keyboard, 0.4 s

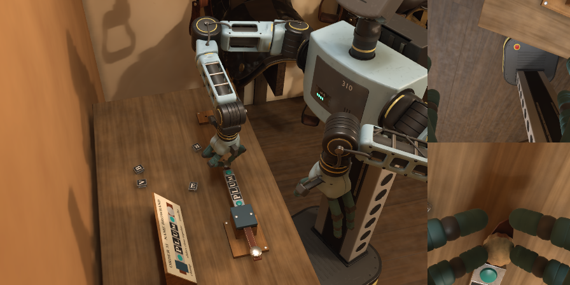R 11 1005 955, -11 98 16, 84 0 54, 14, tips 19 -15 109, 19 15 109, -19 17 110, -19 -17 110. L 232 802 614, 0 100 0, -54 0 84, 112, tips 19 66 131, 19 -66 131, -19 -66 131, -19 66 131. Base. Camera 1071, -1 70 72, 100 1 0

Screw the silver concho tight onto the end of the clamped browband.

R> d17 s2 e50 middle 0 -1 -1 ring 0 2 -2
